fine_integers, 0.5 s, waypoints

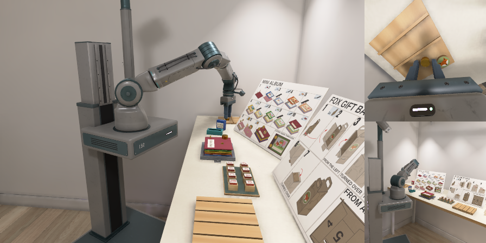R 299 566 33, -1 0 -100, -8 -100 0, 33. Base. Camera 791 -773 370, -50 83 -26, 86 52 0
29909,56578,3262,31360,-1329,-83,3266,0,0,0

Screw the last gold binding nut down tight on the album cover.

29909,56578,2262,31340,-1318,-67,1666,-1,0,-6
